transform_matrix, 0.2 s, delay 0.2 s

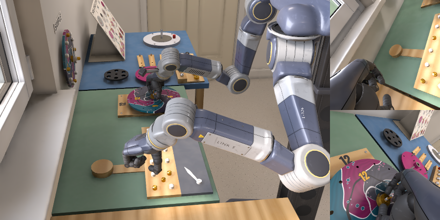R 469 -214 28, 0 0 -100, 51 -86 0, 10, tips 18 29 107, 17 65 108, 6 43 67, -10 40 59, -22 40 54. L 448 366 139, 0 0 -100, -85 53 0, 12, tips 17 -28 107, 18 -66 108, 6 -43 74, -10 -40 66, -22 -39 60. Base. Camera 358 1080 760, 4 -85 -52, -100 -5 -1
right matrix: 0.862 0.506 0.003 0.469 0.506 -0.862 0.001 -0.214 0.003 0.001 -1.000 0.028; gripper: 0.010; thumb: 0.018 0.029 0.107; index: 0.017 0.065 0.108; middle: 0.006 0.043 0.067; ring: -0.010 0.040 0.059; little: -0.022 0.040 0.054
left matrix: -0.530 -0.848 -0.005 0.448 -0.848 0.530 0.001 0.366 0.002 0.004 -1.000 0.139; gripper: 0.012; thumb: 0.017 -0.028 0.107; index: 0.018 -0.066 0.108; middle: 0.006 -0.043 0.074; ring: -0.010 -0.040 0.066; little: -0.022 -0.039 0.060
base: 0.000 0.000 0.000

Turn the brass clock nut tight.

right matrix: 0.208 0.978 -0.004 0.470 0.978 -0.208 0.000 -0.215 -0.001 -0.004 -1.000 0.028; gripper: 0.013; thumb: 0.017 0.027 0.107; index: 0.018 0.067 0.108; middle: 0.006 0.043 0.070; ring: -0.010 0.040 0.061; little: -0.021 0.040 0.056
left matrix: -0.530 -0.848 -0.003 0.447 -0.848 0.530 0.000 0.365 0.002 0.003 -1.000 0.140; index: 0.018 -0.065 0.108; little: -0.021 -0.039 0.060
